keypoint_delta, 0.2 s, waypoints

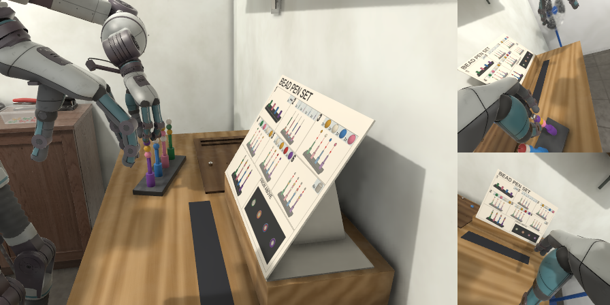R -226 193 499, 0 100 0, 100 0 -1, 119, tips 21 -14 152, 30 130 154, 6 130 155. L -237 304 920, -1 100 0, -72 -1 69, 21, tips 22 -38 153, 34 -79 154, 9 -79 155. Base. Camera 482, 0 37 93, 100 1 0

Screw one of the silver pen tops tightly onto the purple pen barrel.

R500500500t500500500i500500500 L499500499489500486515500511t500500500i500500501m500499500 B500500500
